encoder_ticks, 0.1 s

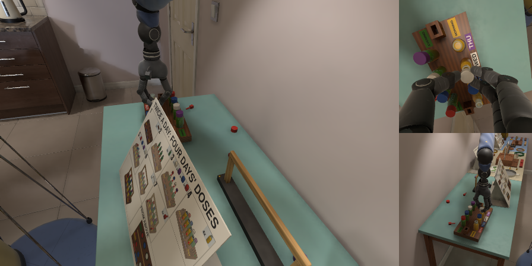R joints 97 21 -112 110 -70 -1 42, 660 -8 127, 0 0 -100, -72 69 0, 18, tips 0 -20 175, 15 20 177, -15 20 177. Torso joints 762. Camera 337 -680 543, 51 59 -62, 79 -62 6
3148,2287,776,3302,1254,2038,2524,18,0,-20,175,15,20,177,-15,20,177,762

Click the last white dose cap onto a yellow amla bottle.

3149,2286,773,3309,1250,2030,2530,4,0,-3,168,15,6,172,-15,6,172,762
